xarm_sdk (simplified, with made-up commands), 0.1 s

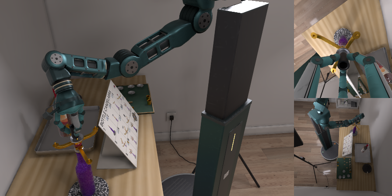R 163 567 357, 0 -1 -100, 98 -17 0, 22, tips 0 -18 152, 17 10 152, -17 10 152. Base. Camera -511 856 901, 61 -59 -52, -70 -71 -2
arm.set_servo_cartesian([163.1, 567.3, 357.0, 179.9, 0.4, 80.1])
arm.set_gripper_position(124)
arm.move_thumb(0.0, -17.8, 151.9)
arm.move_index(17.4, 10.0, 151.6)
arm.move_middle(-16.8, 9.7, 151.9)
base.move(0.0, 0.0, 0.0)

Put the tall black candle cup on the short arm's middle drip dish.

arm.set_servo_cartesian([162.9, 567.4, 350.7, 179.9, 0.3, 80.0])
arm.set_gripper_position(38)
arm.move_thumb(0.0, -8.1, 147.9)
arm.move_index(5.9, 3.1, 145.9)
arm.move_middle(-4.4, 2.2, 145.4)
